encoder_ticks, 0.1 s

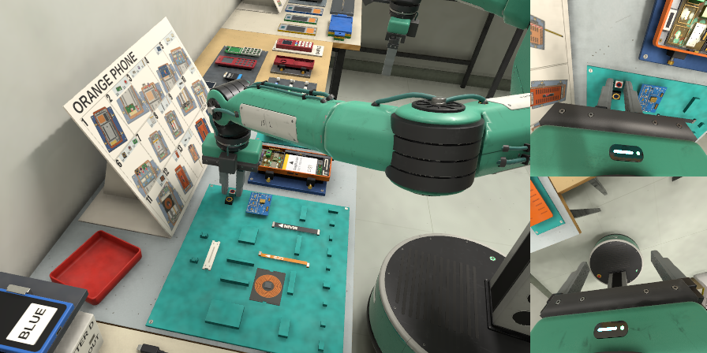R joints 91 36 -79 124 97 -99 88, 440 -105 959, 0 0 -100, 0 -100 0, 110. L joints 98 47 -113 78 99 -74 -52, 680 380 822, 0 0 -100, -99 -16 0, 20. Torso joints 537. Base. Camera 423 982 1406, 23 -73 -64, -94 -34 6
3088,2458,1144,3455,3155,923,3053,110,3165,2588,759,2938,3177,1206,1451,20,537,0,0,2048

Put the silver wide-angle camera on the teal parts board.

3089,2458,1144,3456,3155,923,3053,110,3165,2588,759,2939,3176,1207,1451,27,537,0,0,2048
